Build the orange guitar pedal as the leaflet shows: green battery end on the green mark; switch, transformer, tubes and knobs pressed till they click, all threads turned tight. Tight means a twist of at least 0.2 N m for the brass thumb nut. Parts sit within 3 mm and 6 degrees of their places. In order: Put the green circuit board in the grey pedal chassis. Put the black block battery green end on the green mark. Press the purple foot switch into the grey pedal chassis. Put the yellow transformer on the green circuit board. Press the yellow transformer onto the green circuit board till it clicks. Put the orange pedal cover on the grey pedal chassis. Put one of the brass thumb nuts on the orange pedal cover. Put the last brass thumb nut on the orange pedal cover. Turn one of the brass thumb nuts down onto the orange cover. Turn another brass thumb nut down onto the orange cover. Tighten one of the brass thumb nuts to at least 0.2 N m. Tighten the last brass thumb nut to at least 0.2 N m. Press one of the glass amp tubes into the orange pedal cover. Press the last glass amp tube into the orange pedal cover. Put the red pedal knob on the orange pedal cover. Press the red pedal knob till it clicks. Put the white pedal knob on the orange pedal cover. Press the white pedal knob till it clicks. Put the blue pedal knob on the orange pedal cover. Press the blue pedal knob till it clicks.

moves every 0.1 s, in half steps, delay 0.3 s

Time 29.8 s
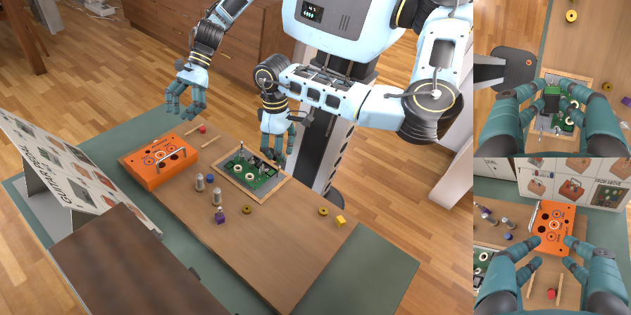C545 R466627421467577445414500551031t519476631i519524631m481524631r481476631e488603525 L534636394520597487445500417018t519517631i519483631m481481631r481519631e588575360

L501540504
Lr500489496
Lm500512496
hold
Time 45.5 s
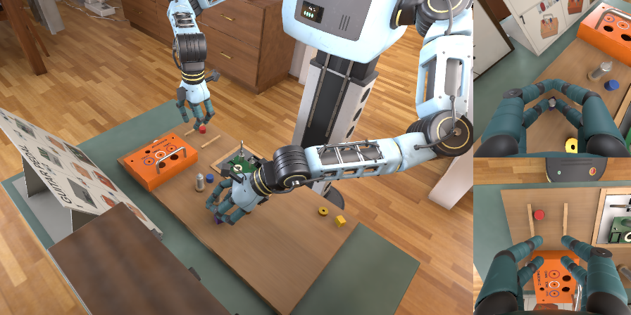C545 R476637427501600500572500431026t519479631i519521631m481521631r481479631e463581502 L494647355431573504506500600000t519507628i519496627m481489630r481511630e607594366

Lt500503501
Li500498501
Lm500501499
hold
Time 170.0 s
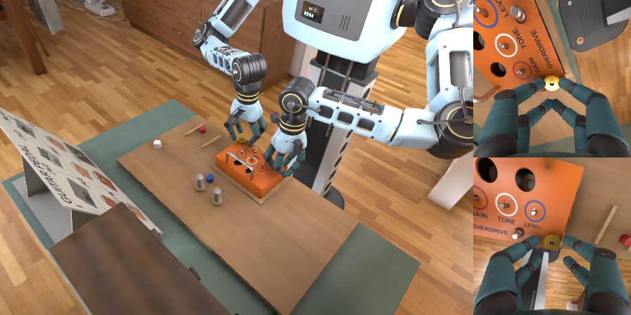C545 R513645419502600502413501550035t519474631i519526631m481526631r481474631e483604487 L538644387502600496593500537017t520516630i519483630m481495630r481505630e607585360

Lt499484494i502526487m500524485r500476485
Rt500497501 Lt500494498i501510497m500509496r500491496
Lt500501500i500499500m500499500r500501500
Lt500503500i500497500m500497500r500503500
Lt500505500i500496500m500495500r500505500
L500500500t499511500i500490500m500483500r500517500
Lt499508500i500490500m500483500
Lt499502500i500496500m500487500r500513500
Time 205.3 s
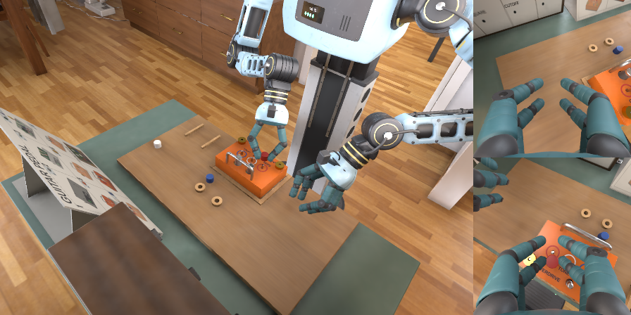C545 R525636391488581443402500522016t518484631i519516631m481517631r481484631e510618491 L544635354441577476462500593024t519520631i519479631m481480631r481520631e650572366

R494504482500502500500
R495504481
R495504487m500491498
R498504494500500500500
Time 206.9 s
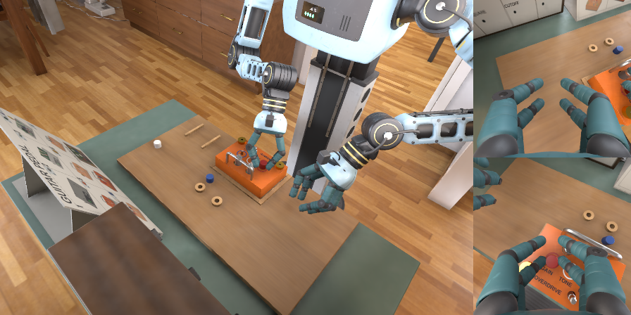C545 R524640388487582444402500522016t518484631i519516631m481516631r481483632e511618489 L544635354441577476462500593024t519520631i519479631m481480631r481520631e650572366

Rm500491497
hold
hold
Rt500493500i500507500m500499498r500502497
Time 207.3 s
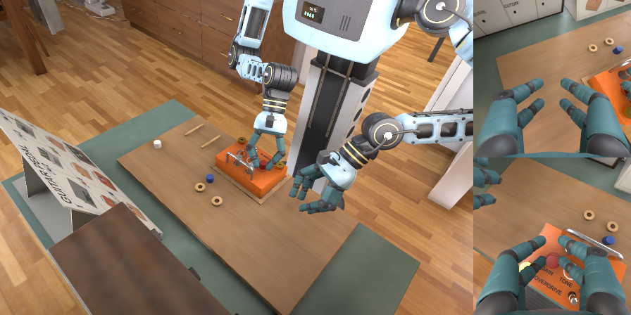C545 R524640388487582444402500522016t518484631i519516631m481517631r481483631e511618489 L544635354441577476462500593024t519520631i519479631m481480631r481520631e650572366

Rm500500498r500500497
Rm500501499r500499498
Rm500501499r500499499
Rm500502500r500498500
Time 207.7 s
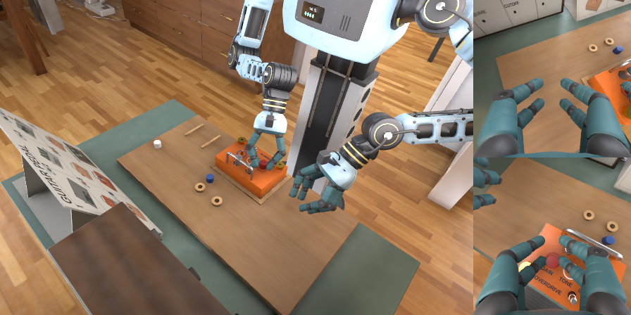C545 R524640388487582444402500522023t518480631i519519632m481517630r481483631e511618489 L544635354441577476462500593024t519520631i519479631m481480631r481520631e651572366

Rm500503501r500497501
Rm500504502r500496502
hold
hold
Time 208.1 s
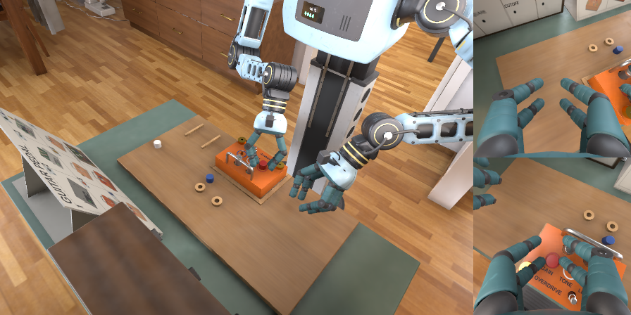C545 R524640388487582444402500522030t518477631i519523631m481519629r481481629e511618489 L544635354441577476462500593024t519520631i519479631m481480631r481520631e650572366

R500490503e492496496
R500482503r500499500
R500476503
R500476503
hold
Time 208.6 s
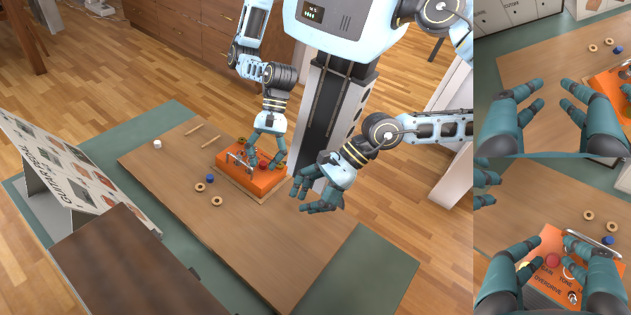C545 R524640388487582444403500522030t518477631i519523631m481522631r481478631e511618489 L544635354441577476462500593024t519520631i519479631m481480631r481520631e650572366

R500490503
hold
Rt500506500i500494500m500494500r500505500
hold
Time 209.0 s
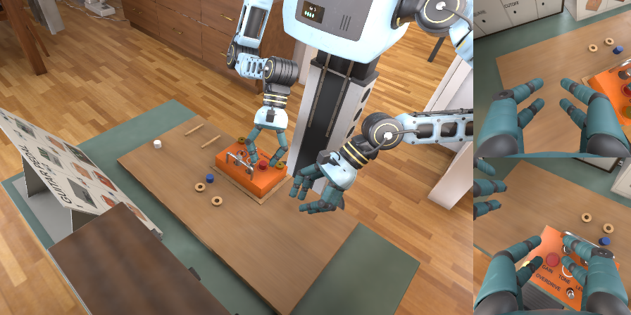C545 R524636388487582444402500522030t518477631i519523631m481522631r481477631e510617488 L544635354441577476462500593024t519520631i519479631m481480631r481520631e650572366

Rt500506500i500494500m500494500r500505500
Rt500506500i500494500m500494500r500505500
Rt500506500i500494500m500494500r500505500
Rt500506500i500494500m500494500r500505500
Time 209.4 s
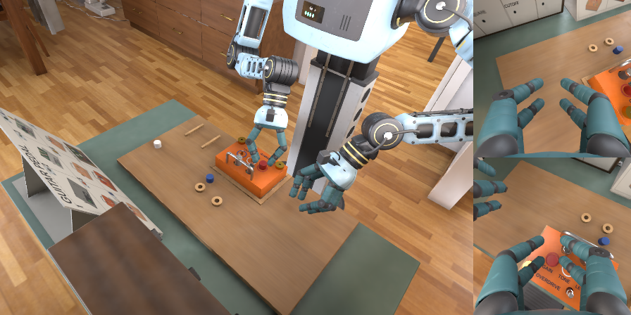C545 R524636388487582444402500522020t518482631i519519631m481518631r481481631e510617488 L544635354441577476462500593024t519520631i519479631m481480631r481520631e650572366

Rt500506500i500494500m500494500r500505500
Rt500506500i500494500m500494500r500505500
Rt500506500i500494500m500494500r500505500
Ri500495500r500505500
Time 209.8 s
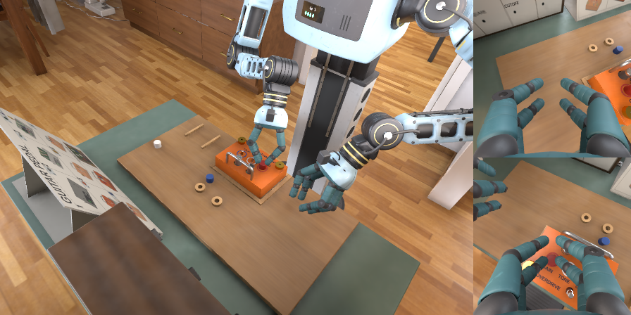C545 R524636388487582444402500522007t518489631i519512632m481511631r481486631e510617488 L544635354441577476462500593024t519520631i519479631m481480631r481520631e650572366

Rr500505500
R500506503t500503499i500496498m500497499r500502499
R500512503t500505498i500493497m500494498r500504498
R500516503t500504498
R500516503t500504498r500504498
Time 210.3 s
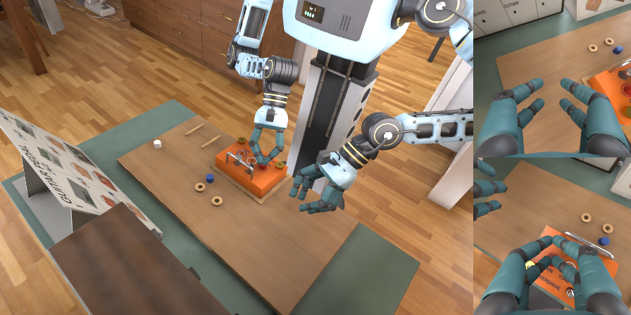C545 R524636388487582444402500522000t518494632i519507632m481506632r481492631e510617488 L544635354441577476462500593024t519520631i519479631m481480631r481520631e650572366

R501520502t500504498i500493497m500495498r500505498
R501524502i500492497m500495498
Rt500505498m500494498
Rt500504498i500493497m500494498
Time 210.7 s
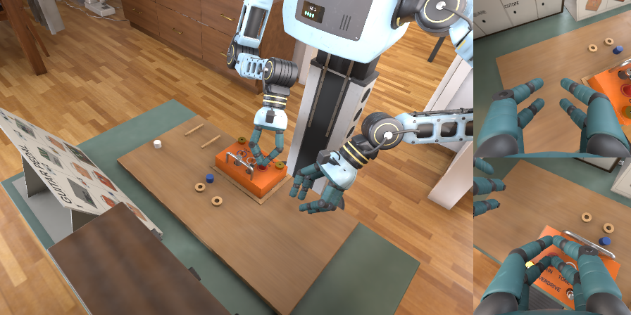C545 R524637388487581443403500522000t518495632i519507632m481505631r481492631e510617488 L544635354441577476462500593024t519520631i519479631m481480631r481520631e650572366

R500514503
R500506503
R500498503t500503498i500494497m500495498
R501492502
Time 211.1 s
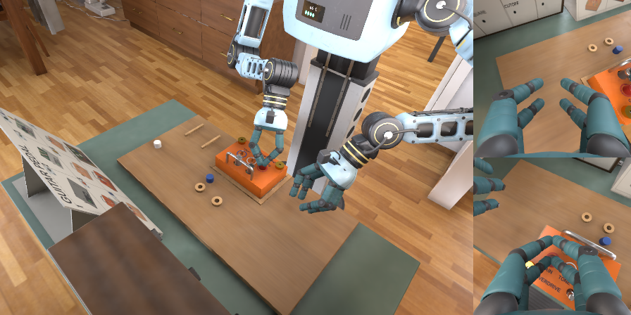C545 R524638388487581443402500522000t518495631i519507632m481505631r481492631e510617488 L544635354441577476462500593024t519520631i519479631m481480631r481520631e650572366

hold
hold
hold
Ri500495497
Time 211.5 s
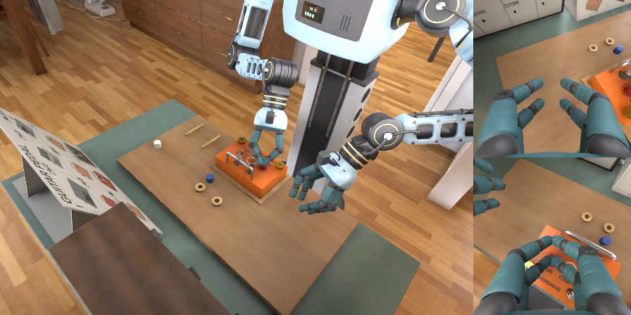C545 R524637388487582444402500522000t518494631i519506632m481505631r481492631e510617488 L544635354441577476462500593024t519520631i519479631m481480631r481520631e650572366

R500498503
Rt500503499r500504498
Ri500495498
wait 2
R498500504t500502498m500496498
Ri500495498
hold
Ri500496498
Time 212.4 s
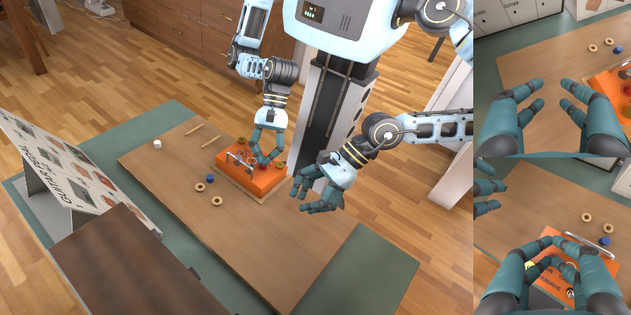C545 R524637388487582444402500522000t518494631i519507631m481505631r481492631e510617488 L544635354441577476462500593024t519520631i519479631m481480631r481520631e650572366

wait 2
R494474505
R480452510500504500500t500502499i500497498r500503498
R441444526497512500500t500496500i500502499m500502499r500498499e473494508
R401452542496520501500t500486501i500513500m500513500r500489500e460494534
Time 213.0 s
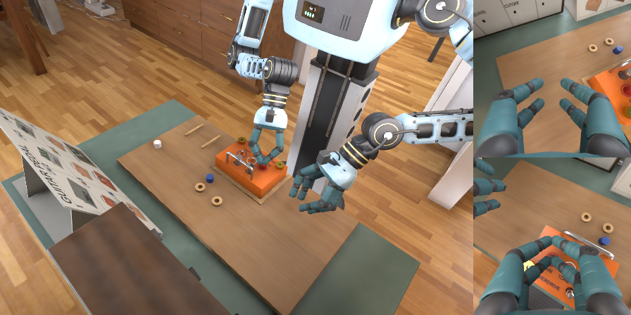C545 R524637388487582444402500522000t518494630i519506631m481505631r481492631e510617488 L544635354441577476462500593024t519520631i519479631m481480631r481520631e650572366

R366470556494526502500t500481501i500520501m500520501r500484501e450492557
R350484564492528503500r500486501e451490571
R344494567494530505500i500510500e455488576
R342496568494532505500t500498500i500503500e460484575
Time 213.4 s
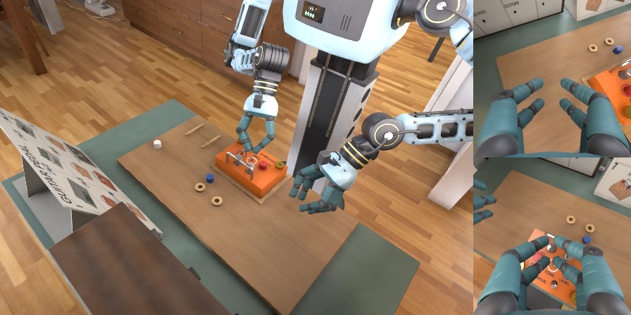C545 R513629392484581444404501529012t518485631i519513630m481511631r481486630e507617489 L544635354441577476462500593024t519520631i519479631m481480631r481520631e650572366

R339498567494532505500r500499500e461480571
R339498567494532505500t500501500e466478567
R339498567494532505500i500499500e468478560
R341502569495532507500e474476554
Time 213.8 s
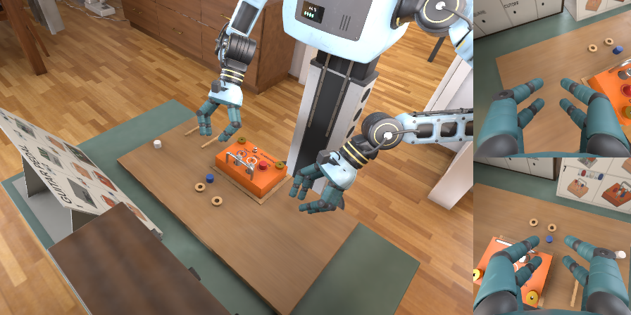C545 R488628402473579444410501544035t518474631i519526631m481525632r481475631e500615501 L544635354441577476462500593024t519520631i519479631m481480631r481520631e651572366

R347518567495530507500e481480548
R357538561497528505500t500501500i500499500m500499500r500501500e489484541
R395564547497522505500e502492532
R431580531498516504500
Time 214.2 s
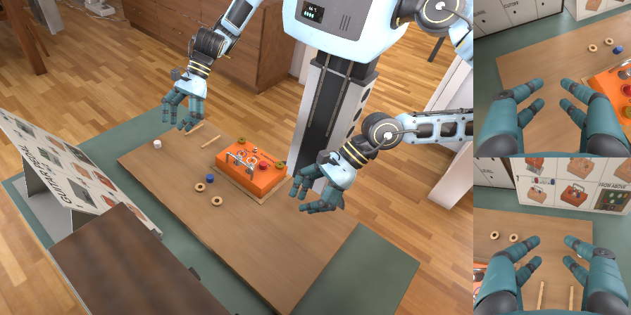C545 R462628412463576447419501558034t518475631i519525631m481525632r481475631e494612511 L544635354441577476462500593024t519520631i519479631m481480631r481520631e651572366

R466580519
R487568510
R498546504
hold
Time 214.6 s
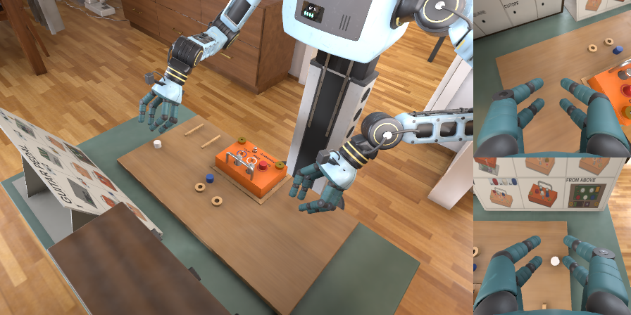C545 R446636418456575450426500567032t518476631i519525631m481524632r481476631e493610517 L544635354441577476462500593024t519520631i519479631m481480631r481520631e651572366

hold
hold
hold
hold
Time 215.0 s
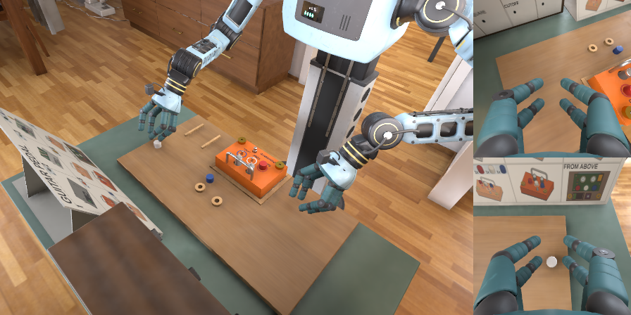C545 R444645419454574451427500568032t518476631i519524631m481524632r481476631e496611518 L544635354441577476462500593024t519520631i519479631m481480631r481520631e651572366

hold
R501518502
R503534500
R503544500
R503540500
R501528502
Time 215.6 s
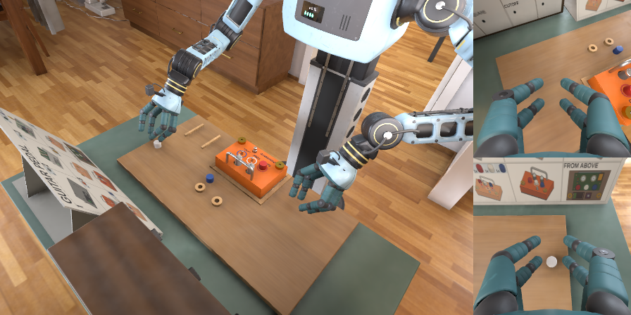C545 R444645419454574451427500568032t518476631i519524631m481524632r481476631e496611518 L544635354441577476462500593024t519520631i519479631m481480631r481520631e650572366

hold
hold
Rt500505500i500495500m500494500r500505500
R501500502
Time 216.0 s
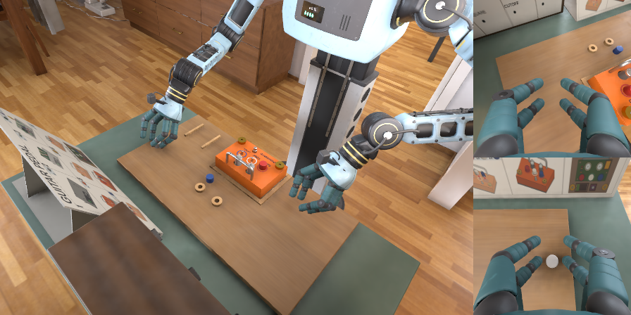C545 R444652419454574451427500568032t518476631i519524631m481524632r481476631e498612517 L544635354441577476462500593024t519520631i519479631m481480631r481520631e650572366

Rt500505500i500495500m500494499r500505500
Rm500498499r500502500
Rt500509497i500486496m500485495r500514496
Rt500502500i500497500m500498500r500503500
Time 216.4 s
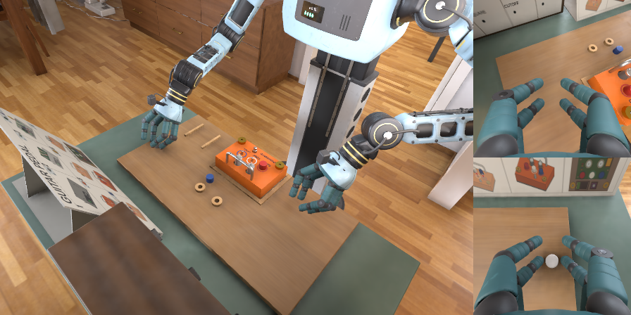C545 R444653419454574451427500568025t518479631i519521631m481520632r481479631e498612517 L544635354441577476462500593024t519520631i519479631m481480631r481520631e650572366

Rt500509497i500486495m500485495r500515494
Rt500498501i500504501m500500501r500501500
Ri500505502r500501500
hold
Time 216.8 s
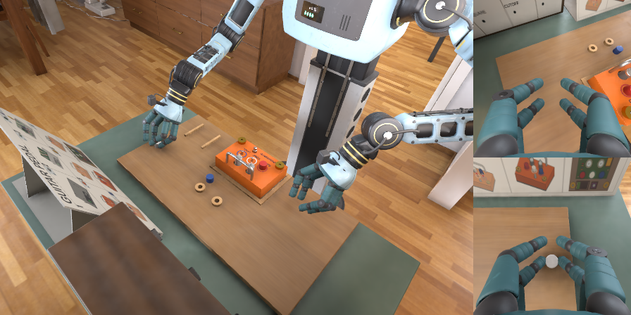C545 R445653419454574451427500568010t518486630i519513630m481516631r481483631e498612517 L544635354441577476462500593024t519520631i519479631m481480631r481520631e650572366

Rt500498501m500499499
hold
Rm500498499r500503499
R501496502
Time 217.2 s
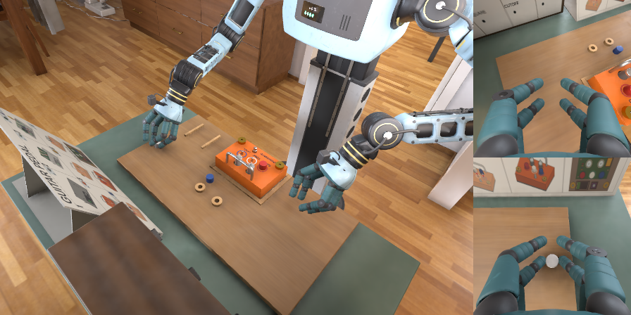C545 R445653419454574451427500568013t518485630i519514630m481518632r481482631e498612517 L544635354441577476462500593024t519520631i519479631m481480631r481520631e650572366

R501474502
R504448502e484492505
R520416497500496500500m500497500r500503500e479488506
R547398489500490500500r500504500e481490502
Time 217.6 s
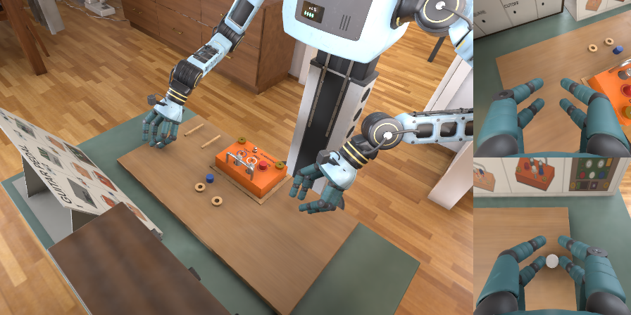C545 R445652419454574451427500568016t518484631i519516631m481517631r481482631e498612517 L544635354441577476462500593024t519520631i519479631m481480631r481520631e650572366

R587412478500482500500m500497499e494498499
R624438467500474500500r500504499e509506495
R649466460500468500500m500496499e523514490
R662484457500466500500m500496499e530518487
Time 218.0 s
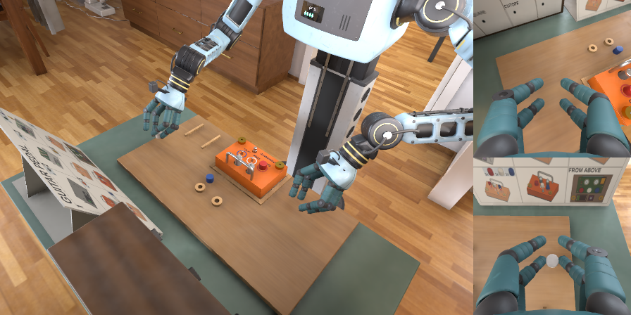C545 R449640418456574450425500566016t518484631i519516631m481518632r481483632e496611518 L544635354441577476462500593024t519520631i519479631m481480631r481520631e651572366

R668494455499464498500r500504498e535520480
R671498455499464498500m500496498e537522473
R669498456499464498500e538522468
R666498456499464498500m500495498e539522462
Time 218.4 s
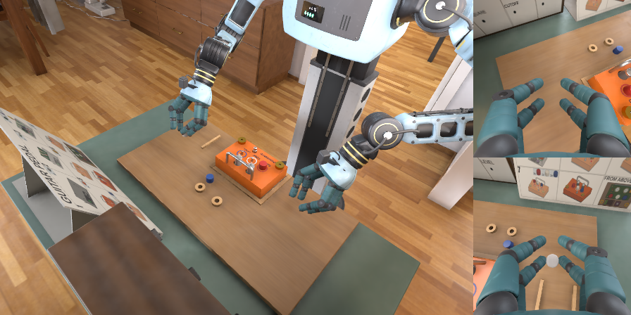C545 R472634412464574443415499553016t518484631i519516631m481517632r481483632e498612517 L544635354441577476462500593024t519520631i519479631m481480631r481520631e650572366

R656500459499466498500e539520459
R641502463499470498500e538516460
R610506472500476500500
R579512481500482500500m500495499
